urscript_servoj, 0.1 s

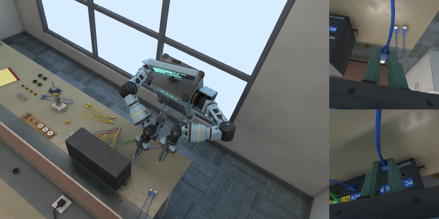R joints 134 -7 -125 83 83 -62 108, 559 41 87, 43 -12 -89, 25 97 -1, 13. L joints 140 53 -111 119 69 -65 67, 557 230 212, 54 -5 -84, 10 100 0, 13. Torso joints 382. Base. Camera 1348 581 1568, -62 -31 -72, -55 82 12
servoj([2.3383, -0.1195, -2.1816, 1.4543, 1.4401, -1.0878, 1.8890]) # right
rq_move(226) # right
servoj([2.4384, 0.9165, -1.9308, 2.0748, 1.2070, -1.1393, 1.1667]) # left
rq_move(226) # left
set_torso([0.382])
set_base([0.000, 0.000, 0.0000])

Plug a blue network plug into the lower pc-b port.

servoj([2.2985, -0.1150, -2.1986, 1.4782, 1.2199, -1.0780, 1.9364]) # right
rq_move(255) # right
servoj([2.4128, 0.9172, -1.9547, 2.0502, 1.2010, -1.1509, 1.2131]) # left
rq_move(255) # left
set_torso([0.380])
